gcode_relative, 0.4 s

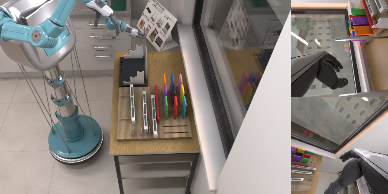R 538 -73 751, 0 0 -100, 100 0 0, 96, tips 15 -12 123, 21 106 124, 4 106 125. L 414 481 309, 37 69 -62, -93 28 -25, 32, tips 15 -23 124, 21 -70 126, 4 -70 126. Base. Camera 1171 -928 1466, -31 59 -75, 89 46 0

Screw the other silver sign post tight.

T2 G91 G1 X13.7 Y-16.5 Z7.2 A-15.8 B1.2 C1.2 S31.9
